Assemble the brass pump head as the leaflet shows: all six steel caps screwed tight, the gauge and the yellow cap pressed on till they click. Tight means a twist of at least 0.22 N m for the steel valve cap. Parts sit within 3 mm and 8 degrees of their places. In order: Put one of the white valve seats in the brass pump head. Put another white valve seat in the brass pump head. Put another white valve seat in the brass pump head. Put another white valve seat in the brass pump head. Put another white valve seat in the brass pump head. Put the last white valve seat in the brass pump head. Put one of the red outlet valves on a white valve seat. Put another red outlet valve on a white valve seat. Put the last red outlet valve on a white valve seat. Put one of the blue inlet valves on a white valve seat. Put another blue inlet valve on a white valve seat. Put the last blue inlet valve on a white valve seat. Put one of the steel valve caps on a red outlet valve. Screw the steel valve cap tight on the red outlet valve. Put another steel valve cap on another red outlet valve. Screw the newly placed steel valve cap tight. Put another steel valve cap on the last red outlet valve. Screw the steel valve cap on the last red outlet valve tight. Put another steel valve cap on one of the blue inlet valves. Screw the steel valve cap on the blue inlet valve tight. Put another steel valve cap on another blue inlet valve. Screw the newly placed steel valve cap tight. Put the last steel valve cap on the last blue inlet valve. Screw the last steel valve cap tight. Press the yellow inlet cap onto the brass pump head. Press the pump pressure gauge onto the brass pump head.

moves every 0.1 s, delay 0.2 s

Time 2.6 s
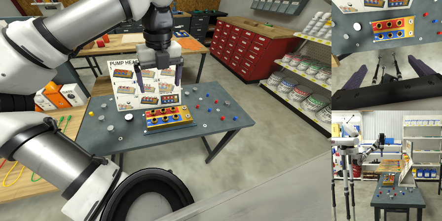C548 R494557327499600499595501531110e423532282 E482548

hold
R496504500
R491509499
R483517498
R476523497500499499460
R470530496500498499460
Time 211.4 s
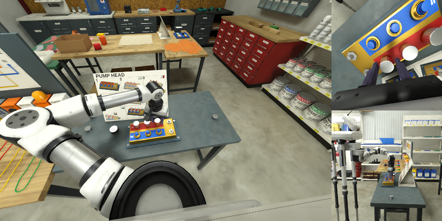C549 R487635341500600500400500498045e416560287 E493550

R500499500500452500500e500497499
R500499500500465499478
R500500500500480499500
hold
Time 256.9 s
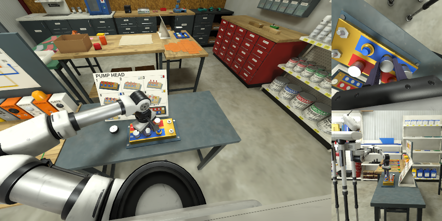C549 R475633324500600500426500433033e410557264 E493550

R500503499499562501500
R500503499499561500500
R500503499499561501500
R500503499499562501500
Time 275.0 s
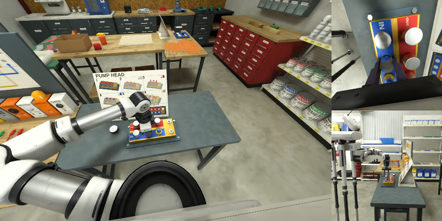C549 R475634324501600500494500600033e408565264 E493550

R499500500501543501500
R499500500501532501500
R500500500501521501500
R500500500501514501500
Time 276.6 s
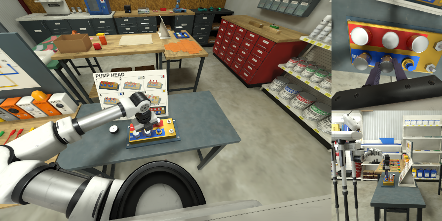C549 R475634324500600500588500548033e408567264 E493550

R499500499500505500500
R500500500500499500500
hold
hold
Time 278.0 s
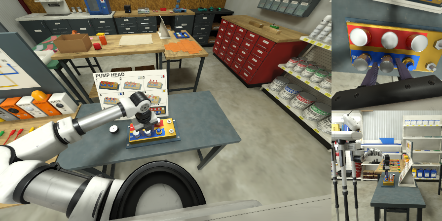C549 R475634324500600500588500547046e408567264 E493550

R494478501500497500500
R484471502500493500500
R471473504500490500500
R457484507500489500500
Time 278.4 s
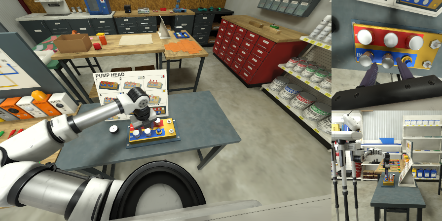C549 R472626325500600500586500551050e408563261 E493550

R448495509500488500500
R444503510500487500500
R444506510500487500500
R445507509500487500500
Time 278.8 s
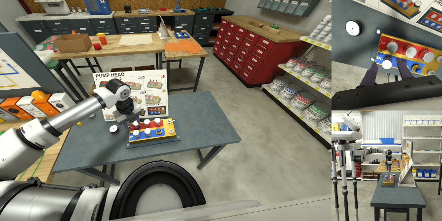C549 R451622328500600500576500565050e407562249 E493550

R445507509500488501500
R445507510500488501500
R445507512500487500500
R446507514501487500500
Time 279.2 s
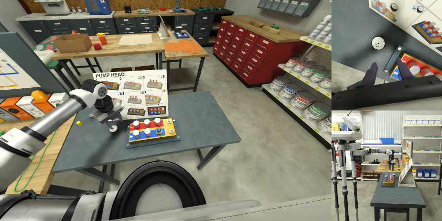C549 R428625332500600499563500578050e407565245 E493550

R447508516501488501500
R448508518500488501500
R449507522500487501500
R451507527500487501500
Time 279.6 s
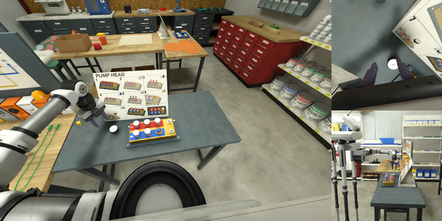C549 R405628339501600500547500588050e407567249 E493550

R454507532501487501500
R458507536501488501500
R463508537500488501500
R469512535500489501500
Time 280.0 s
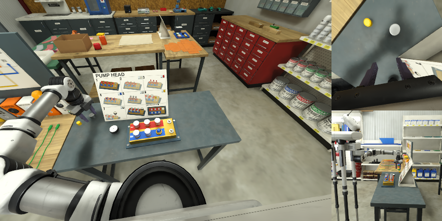C549 R385631351501600500529500596050e408570264 E493550

R477516527501491501500
R487518516501495501500
R495514507
R499507503
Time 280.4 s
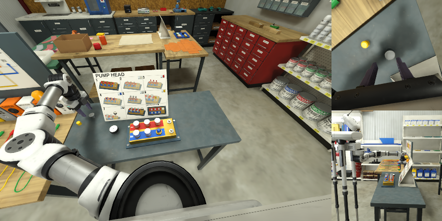C549 R375638362501600500517500599050e412574280 E493550

R500502501
hold
hold
R502503503
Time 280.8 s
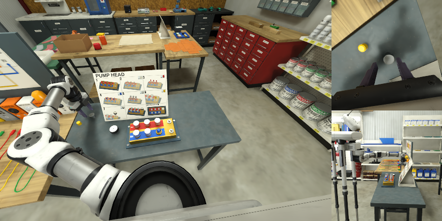C549 R374640363500600500517500599050e412575280 E493550

R504508505
R503513504
R501515502
R501515501
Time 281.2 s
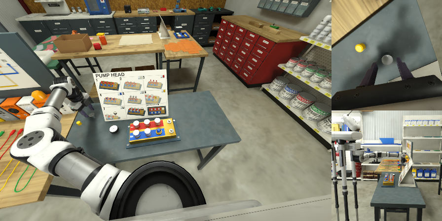C549 R375643364500600500517500599050e412577281 E493550

R501514501
R500511500
R500508500
hold
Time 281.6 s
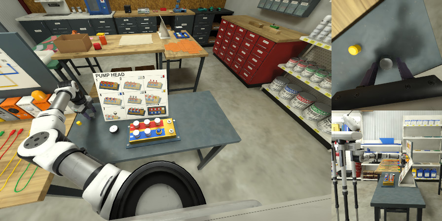C549 R376648364500600500517500599050e413580282 E493550

R500501500
R500500500500499500472
hold
hold
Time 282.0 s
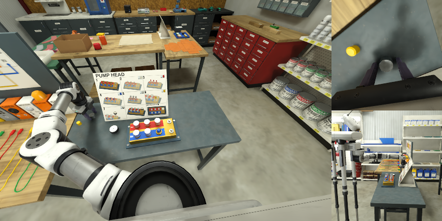C549 R376649364500600500517500599050e413580282 E493550

hold
hold
hold
hold
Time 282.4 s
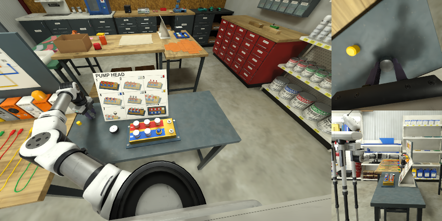C549 R376649364500600500516500599033e413580282 E493550

hold
R500492500
R500482500500499500500
R502469499500490500500
R505460497500480500500
R512455493500471500500
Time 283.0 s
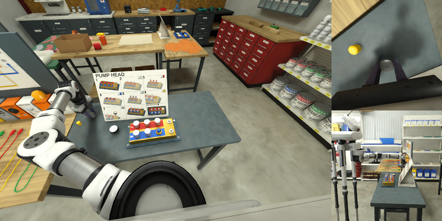C549 R376644364500600500514500599032e412577281 E493550

R520455488500465499500
R530465482500462499500
R539476478500461499500
R545489476500461499500e493492467
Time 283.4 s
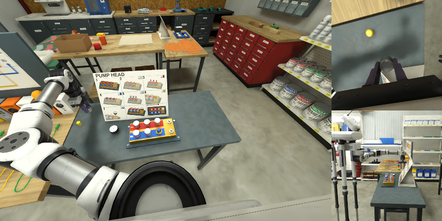C549 R382626360499600500470500595032e410566272 E493550

R548497476500461499500e495494469
R550501478500461498500
R551501479500461498500
R552501482500461499500
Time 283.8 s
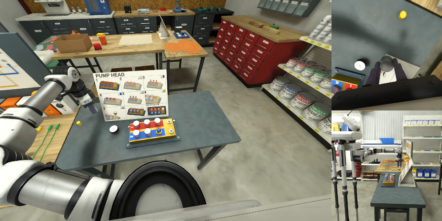C549 R401622350499600500423499564032e408562259 E493550

R552501483500461499500
R553501485500461499500
R553501486500461499500
R554501487500461499500
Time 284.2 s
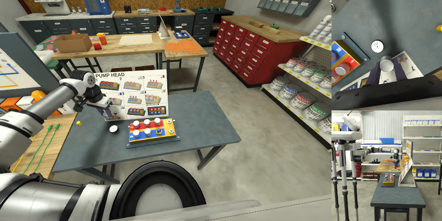C549 R423622343499600500401499511032e408557253 E493550

R554501487500461499500
R554500488500461499500
R553500488500461499500
R553501488500461499500e505492518
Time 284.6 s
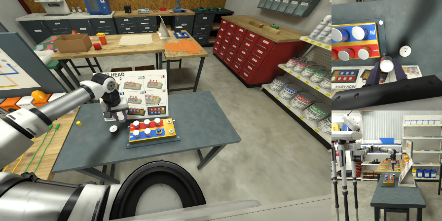C549 R445623337499600500410499456032e410550256 E493550

R554501488500461498500e502503521
R554500488500461499500e504499525
R552500488500462499500e506500529
R548502489500465499500e506505531
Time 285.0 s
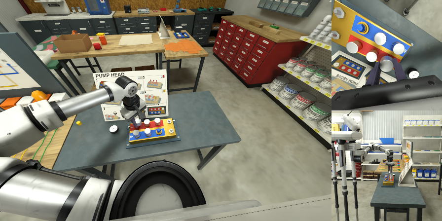C549 R468623332500600500449500414032e412548264 E493550

R541503491500470499500e507502529
R528506494500480499500
R516509496500490500500
R507506498
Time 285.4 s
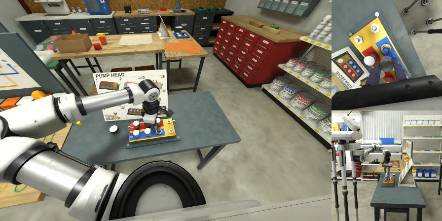C549 R487624327500600500493500400032e415548276 E493550

R502502500500499500500
hold
hold
R499503499
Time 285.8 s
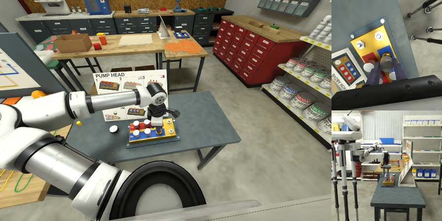C549 R490626327500600500499500400032e416548278 E493550

R498506498
R498509499
R499510500
R500511500
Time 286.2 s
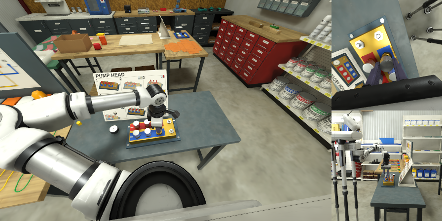C549 R489628326500600500499500400032e415550278 E493550

R500511500500502500500
R500508500500512500500
R500505500500526500500
R500503500500542500500
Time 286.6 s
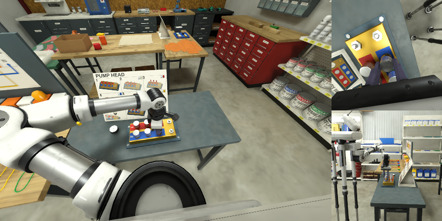C549 R489633326500600500495500400033e415552279 E493550

R500503500500554500500
R500503499500560500500
R500503499500561500500e497513500
R500503499500562500500
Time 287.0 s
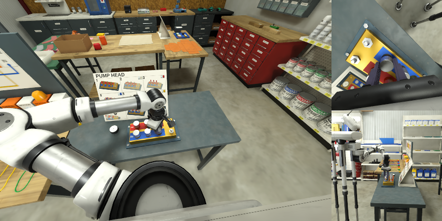C549 R489633327500600500436500423032e414555279 E493550

R500503499500562500500
R500503499501562500500
R500503499501561500500
R500503499500561500500
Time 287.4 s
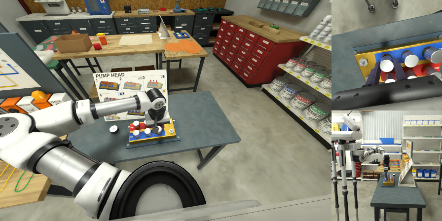C549 R489633327501600499400501502032e413559280 E493550

R500503499500562501500
R499503498500562501500e498511500
R499503498500561500500
R499503498500561501500
